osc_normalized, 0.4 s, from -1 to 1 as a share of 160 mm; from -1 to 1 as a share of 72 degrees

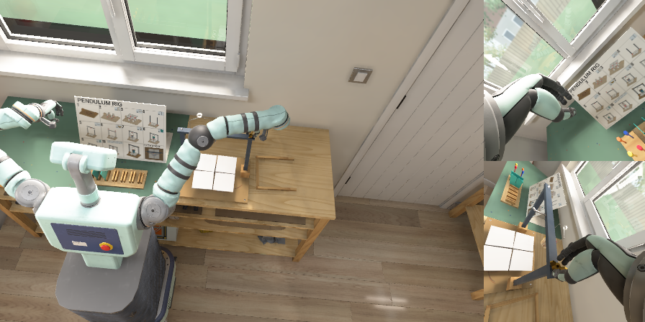R 446 -549 353, 0 0 -100, 62 79 0, 18, tips 13 24 104, 20 54 106, 6 54 105. L 379 196 421, 17 0 -98, -98 0 -17, 15, tips 12 -25 104, 20 -53 105, 5 -53 105. Base. Camera -419 -491 1486, 54 -2 -84, 7 -99 7

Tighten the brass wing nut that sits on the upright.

[-0.001, 0.005, -0.037, 0.000, 0.000, 0.006, 0.61, 0.000, 0.000, 0.000, 0.000, -0.009, 0.003, 0.000, 0.000, 0.000, 0.002, 0.006, -0.001, 0.000, 0.000, 0.000, 0.62, 0.000, 0.000, 0.000, 0.000, 0.000, 0.000, 0.000, 0.000, 0.000, 0.000, 0.000, 0.000]
